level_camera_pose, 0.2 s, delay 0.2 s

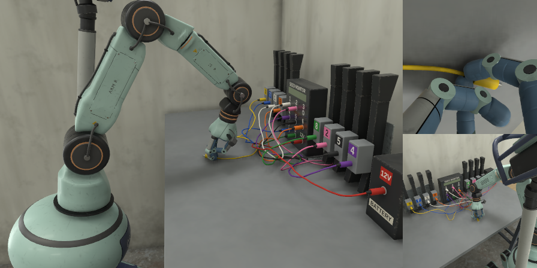R 18 444 994, -33 94 9, -91 -34 25, 14, tips 0 28 103, 8 -2 134, -8 -2 134. Base. Camera 447, -2 33 94, 100 6 0
R504611498467594509409466525014t500500500i500500500m500500500 B500500500

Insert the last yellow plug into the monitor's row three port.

R505607498467594509409466525015i483498489m517498489
